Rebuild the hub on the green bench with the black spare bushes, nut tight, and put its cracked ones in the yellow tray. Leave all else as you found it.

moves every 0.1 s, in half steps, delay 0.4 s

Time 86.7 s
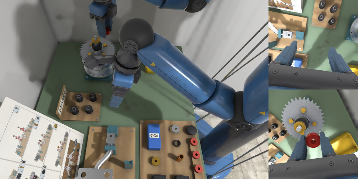C556 R475621398499600500554500584034e552586403 L485624332475597501503500600080e567601304

R540556515500598500500 L464488597
R536558511501598499500 L466488595
R532564510500596500500 L467488594
R526574510500598500500 L466488595
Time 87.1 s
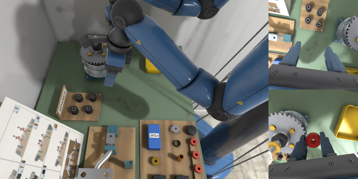C556 R488631402499600500597501525034e565593405 L479622349475597500503501600062e555600311

R522580509500596500500 L464490594501498499500
R519580506500584500500 L467490585
R514576505500566500500 L472490574501500501500
R510560504500538500500 L482492553
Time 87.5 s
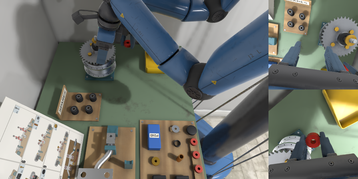C556 R496644405500600500589500454034e575597406 L471620370475597500502501600062e542596324

R507542501501516501500 L490494532
R506530500 L496498513
R504524498
R501514499
